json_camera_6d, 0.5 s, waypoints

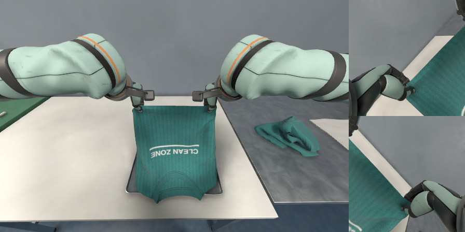R 106 -22 372, 0 68 73, 0 -73 68, 3, tips 8 34 103, 16 48 105, 3 51 105. L -109 -23 372, 0 68 73, 0 73 -68, 2, tips 16 -34 104, 17 -49 105, 3 -47 105. Base. Head 0 30. Camera 521, 0 -75 -66
{"right": {"position": [0.106, -0.022, 0.372], "rotation": [-1.000, 0.002, -0.001, -0.002, -0.732, 0.681], "gripper": 0.003, "thumb": [0.008, 0.034, 0.103], "index": [0.016, 0.048, 0.105], "middle": [0.003, 0.051, 0.105]}, "left": {"position": [-0.109, -0.023, 0.372], "rotation": [1.000, -0.001, 0.000, 0.000, 0.733, -0.680], "gripper": 0.002, "thumb": [0.016, -0.034, 0.104], "index": [0.017, -0.049, 0.105], "middle": [0.003, -0.047, 0.105]}, "base": [0.000, 0.000, 0.000], "head": [-0.002, 0.524]}

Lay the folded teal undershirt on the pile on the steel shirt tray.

{"right": {"position": [0.106, -0.009, 0.570], "rotation": [-1.000, 0.002, -0.002, -0.003, -0.625, 0.781], "gripper": 0.000, "thumb": [0.017, 0.061, 0.089], "index": [0.016, 0.029, 0.095], "middle": [0.004, 0.041, 0.100]}, "left": {"position": [-0.109, -0.009, 0.570], "rotation": [1.000, 0.003, 0.002, -0.001, 0.626, -0.780], "gripper": 0.000, "thumb": [0.017, -0.061, 0.088], "index": [0.016, -0.028, 0.095], "middle": [0.004, -0.038, 0.100]}, "base": [0.000, 0.000, 0.000], "head": [-0.003, 0.525]}
